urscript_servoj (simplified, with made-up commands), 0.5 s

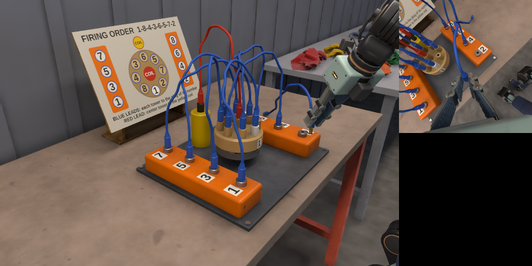R joints -56 15 0 129 -51 40 128, 365 248 973, 48 -18 -86, -48 -87 -9, 16. Torso joints 365. Base. Camera 93 1004 1311, 58 -68 -45, -76 -65 0
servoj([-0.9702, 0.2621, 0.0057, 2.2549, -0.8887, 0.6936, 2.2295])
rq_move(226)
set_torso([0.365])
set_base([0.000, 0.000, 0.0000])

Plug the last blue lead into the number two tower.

servoj([-1.0494, 0.2968, -0.0549, 2.2817, -1.3291, 0.6597, 2.3594])
rq_move(255)
